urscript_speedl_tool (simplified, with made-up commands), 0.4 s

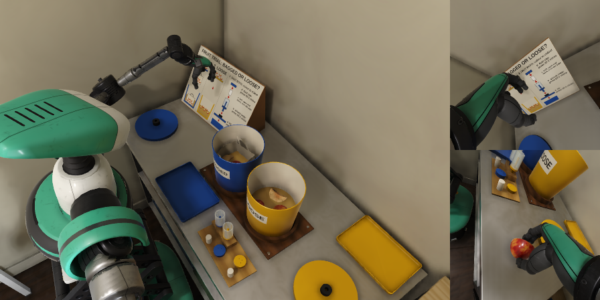R 166 1081 229, -1 100 -1, 7 1 100, 30, tips 15 23 124, 24 69 126, 6 69 125, -10 41 58, -21 40 53. L -88 820 1072, 0 100 0, -73 0 -69, 60, tips 15 -9 124, 24 -84 125, 6 -84 125, -10 -40 66, -21 -40 59. Base. Camera 1898, 0 76 65, 100 0 0

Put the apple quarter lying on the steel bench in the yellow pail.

right: speedl(in_tool([0.019, 0.187, -0.200, 0.10, 0.01, 0.00]), a=5)
right: rq_move(214)
right: set_thumb([0.000, 0.000, 0.000])
right: set_index([0.000, 0.000, 0.000])
right: set_middle([0.000, 0.000, 0.000])
right: set_ring([-0.002, 0.002, -0.002])
right: set_little([-0.001, 0.002, -0.004])
left: speedl(in_tool([0.000, 0.000, 0.000, 0.00, 0.00, 0.00]), a=5)
left: rq_move(96)
left: set_thumb([0.000, 0.000, 0.000])
left: set_index([0.000, 0.000, 0.000])
left: set_middle([0.000, 0.000, 0.000])
left: set_ring([0.000, 0.000, 0.000])
left: set_little([0.000, 0.000, 0.000])
set_base([0.000, 0.000, 0.000])
